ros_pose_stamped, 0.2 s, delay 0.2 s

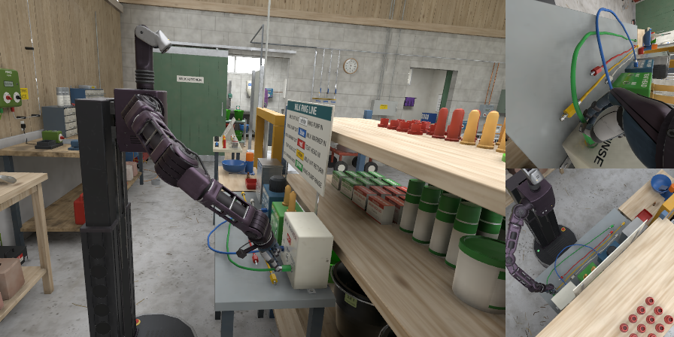R 505 -365 909, 58 -18 -80, -6 96 -26, 1, tips 14 32 104, 21 44 106, 5 48 104, -8 34 53, -18 33 48. Base. Camera 304 -1182 1431, 13 96 -24, 99 -12 6
pose: {position: {x: 0.5048, y: -0.3649, z: 0.9086}, orientation: {x: -0.069, y: 0.945, z: -0.115, w: 0.298}}
gripper: {position: 0.0012}
thumb: {thumb_x: 0.0145, thumb_y: 0.0319, thumb_z: 0.1037}
index: {index_x: 0.0206, index_y: 0.0438, index_z: 0.1057}
middle: {middle_x: 0.0049, middle_y: 0.0476, middle_z: 0.1040}
ring: {ring_x: -0.0081, ring_y: 0.0341, ring_z: 0.0531}
little: {little_x: -0.0177, little_y: 0.0329, little_z: 0.0479}
base: {forward: 0.0000, left: 0.0000, turn_left: 0.000}

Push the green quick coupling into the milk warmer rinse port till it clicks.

pose: {position: {x: 0.5264, y: -0.3650, z: 0.9111}, orientation: {x: -0.067, y: 0.944, z: -0.116, w: 0.302}}
gripper: {position: 0.0000}
thumb: {thumb_x: 0.0227, thumb_y: 0.0786, thumb_z: 0.0636}
index: {index_x: 0.0103, index_y: 0.0141, index_z: 0.0868}
middle: {middle_x: 0.0034, middle_y: 0.0231, middle_z: 0.0875}
ring: {ring_x: -0.0081, ring_y: 0.0342, ring_z: 0.0505}
little: {little_x: -0.0174, little_y: 0.0333, little_z: 0.0452}
